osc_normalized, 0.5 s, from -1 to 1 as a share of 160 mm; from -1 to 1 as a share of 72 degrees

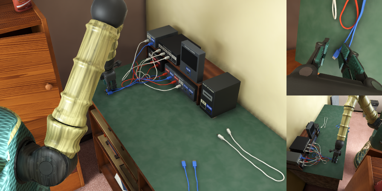R 752 -258 859, 38 7 -92, -77 -53 -36, 35. Base. Camera -583 -615 1862, 78 11 -62, 11 -99 -3

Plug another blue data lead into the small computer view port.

[-0.171, -0.098, -0.006, 0.000, 0.000, 0.000, 0.37, 0.000, 0.000, 0.000]
